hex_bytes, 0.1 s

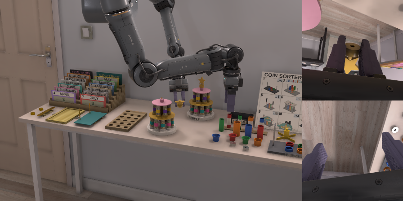R 315 538 1516, 0 100 0, 9 0 100, 94. L 139 654 1854, 3 78 -63, 100 -7 -4, 25. Base. Camera 824, 0 32 95, 100 1 0

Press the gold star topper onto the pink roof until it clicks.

8008008008008008000007E67AB78786E73C83AD4E800800800
